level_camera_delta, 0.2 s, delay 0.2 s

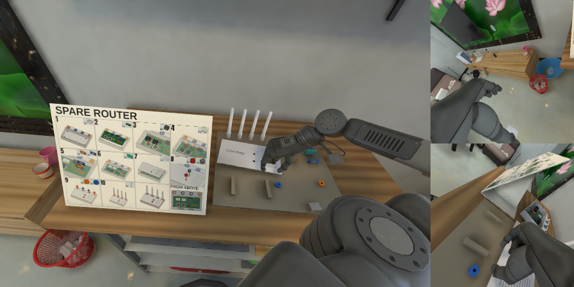R 223 464 359, 0 100 1, -100 0 5, 23, tips 15 20 124, 15 73 125, 6 43 74, -10 41 66, -21 40 59. L -485 208 -152, 0 100 0, 76 0 -65, 96, tips 15 12 123, 21 -106 124, 4 -106 125, -13 -107 122, -28 -104 102. Base. Head -39 40. Camera 535, 5 70 71, 100 -7 0

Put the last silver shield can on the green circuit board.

R594504429499488499501t500499500i500500500m500500500r500500499l500500500 L500500500 B500500500
